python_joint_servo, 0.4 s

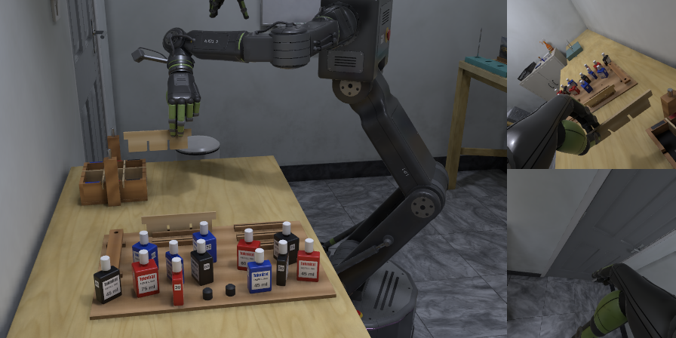R joints 116 10 -80 100 -99 100 -92, 424 52 385, 0 0 -100, 100 0 0, 96, tips 15 -12 123, 21 106 124, 4 106 125, -13 107 122, -28 104 102. L joints 61 90 -63 97 55 -110 124, 312 634 182, 0 8 -100, 53 -85 -6, 0, tips 16 -38 124, 24 -53 125, 6 -53 125, -10 -43 56, -22 -42 51. Torso joints 427. Base. Camera -342 1798 611, 34 -86 -37, -93 -36 0
right.servo_j([2.025, 0.174, -1.396, 1.742, -1.736, 1.740, -1.604])
right.gripper.move(0.096)
right.move_thumb(0.015, -0.012, 0.123)
right.move_index(0.021, 0.106, 0.124)
right.move_middle(0.004, 0.106, 0.125)
right.move_ring(-0.013, 0.107, 0.122)
right.move_little(-0.028, 0.104, 0.102)
left.servo_j([1.061, 1.573, -1.106, 1.697, 0.967, -1.928, 2.167])
left.gripper.move(0.000)
left.move_thumb(0.016, -0.038, 0.124)
left.move_index(0.024, -0.053, 0.125)
left.move_middle(0.006, -0.053, 0.125)
left.move_ring(-0.010, -0.043, 0.056)
left.move_little(-0.022, -0.042, 0.051)
torso.move(0.427)
base.move(0.000, 0.000, 0.000)

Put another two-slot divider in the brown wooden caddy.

right.servo_j([2.025, 0.174, -1.394, 1.744, -1.734, 1.741, -1.602])
left.servo_j([1.251, 1.254, -1.183, 1.408, 0.826, -2.012, 2.110])
left.move_thumb(0.016, -0.050, 0.120)
left.move_index(0.022, -0.049, 0.123)
left.move_middle(0.006, -0.046, 0.122)
left.move_little(-0.021, -0.041, 0.051)
